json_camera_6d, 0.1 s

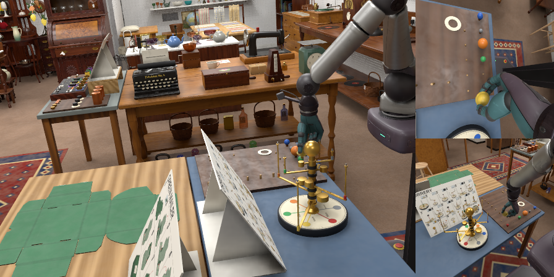R 332 43 1502, -22 97 -11, 50 20 84, 25, tips 15 26 124, 24 65 125, 6 66 125, -10 42 60, -22 41 54. Base. Camera 736, -9 -93 -36
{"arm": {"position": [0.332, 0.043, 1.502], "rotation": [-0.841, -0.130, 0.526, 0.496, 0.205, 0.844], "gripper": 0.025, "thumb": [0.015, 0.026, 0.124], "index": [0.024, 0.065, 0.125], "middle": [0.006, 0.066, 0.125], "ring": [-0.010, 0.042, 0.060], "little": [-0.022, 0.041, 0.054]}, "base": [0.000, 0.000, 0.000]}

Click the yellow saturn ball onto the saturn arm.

{"arm": {"position": [0.305, 0.018, 1.435], "rotation": [-0.903, -0.079, 0.423, 0.401, 0.201, 0.894], "gripper": 0.010, "thumb": [0.016, 0.032, 0.123], "index": [0.023, 0.061, 0.125], "middle": [0.006, 0.062, 0.124], "ring": [-0.011, 0.042, 0.058], "little": [-0.022, 0.041, 0.053]}, "base": [0.000, 0.000, 0.000]}
